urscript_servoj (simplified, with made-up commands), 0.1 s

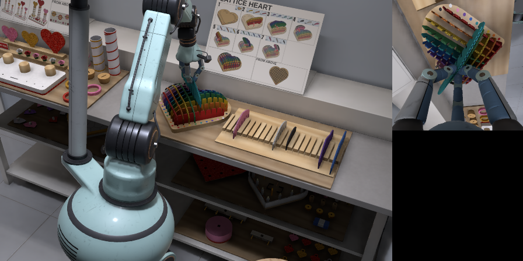R joints -39 26 93 -13 52 -114, 414 318 937, 7 -3 -100, -94 34 -8, 1, tips 0 -10 147, 5 5 146, -6 5 146. Torso joints 231. Base. Camera -546 -914 1906, 49 62 -61, 78 -62 0
servoj([-0.6755, 0.4567, 1.6218, -0.2213, 0.9038, -1.9916])
rq_move(253)
set_thumb([0.000, -0.010, 0.147])
set_index([0.005, 0.005, 0.146])
set_middle([-0.006, 0.005, 0.146])
set_torso([0.231])
set_base([0.000, 0.000, 0.0000])

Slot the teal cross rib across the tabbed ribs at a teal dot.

servoj([-0.6720, 0.4811, 1.6348, -0.2277, 0.8669, -1.9837])
rq_move(255)
set_thumb([0.000, 0.001, 0.141])
set_index([-0.006, -0.004, 0.138])
set_middle([0.005, -0.003, 0.138])
